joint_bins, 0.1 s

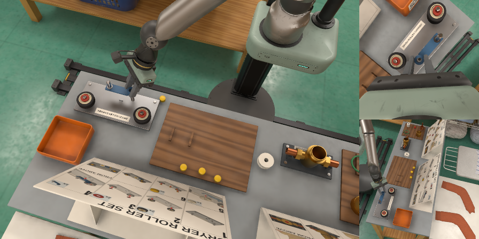R joints 22 38 -31 102 47 25 141, 476 -434 80, 31 -30 -90, -69 -72 0, 25. Torso joints 530. Camera 887 -168 843, -42 -10 -90, -30 95 3

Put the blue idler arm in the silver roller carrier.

130 129 130 128 130 126 126 28 128
